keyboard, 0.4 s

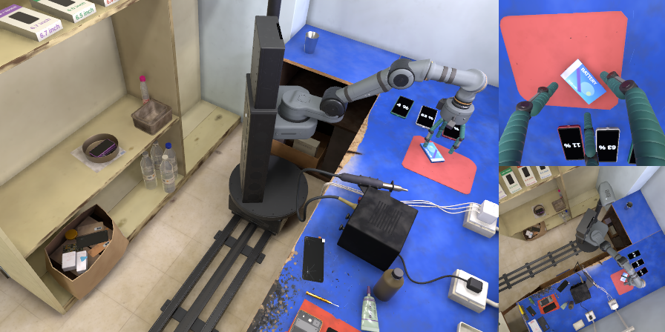R 839 1021 1082, 1 100 -4, -99 1 -17, 98. Base. Camera 1835, 5 74 67, 100 -7 0

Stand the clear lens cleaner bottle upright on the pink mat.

> a24 r22 w43 k12 q5 l3
